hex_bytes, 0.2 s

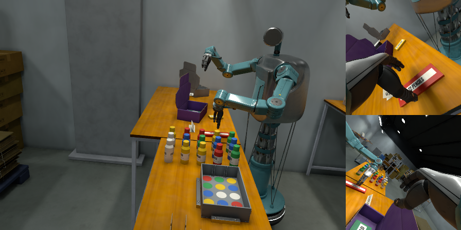R 249 306 1867, -21 82 -53, -29 -57 -77, 34, tips 15 22 124, 21 71 125, 4 71 125. L 305 577 1474, 0 100 0, -4 0 -100, 84, tips 15 3 124, 21 -96 125, 4 -96 125. Base. Camera 658, 2 34 94, 100 -6 0

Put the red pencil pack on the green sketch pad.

800800800800800800A558008008008008008008008008007F180799B8008008001FB800800800800800800800800800800800800
